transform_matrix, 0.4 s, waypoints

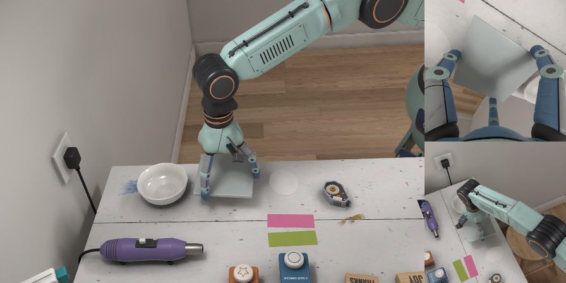R 613 -235 823, 1 -1 -100, 66 -75 1, 136, tips 0 -73 149, 69 33 148, -71 34 147. Camera 1051 315 1512, -46 -61 -65, -74 66 -9
matrix: 0.752 0.659 0.007 0.613 0.659 -0.752 -0.010 -0.235 -0.002 0.012 -1.000 0.823; gripper: 0.136; thumb: 0.000 -0.073 0.149; index: 0.069 0.033 0.148; middle: -0.071 0.034 0.147

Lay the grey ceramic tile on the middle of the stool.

matrix: 0.758 0.652 0.006 0.546 0.652 -0.758 -0.010 -0.295 -0.002 0.011 -1.000 0.853; gripper: 0.121; thumb: 0.000 -0.055 0.151; index: 0.027 0.019 0.151; middle: -0.032 0.019 0.152
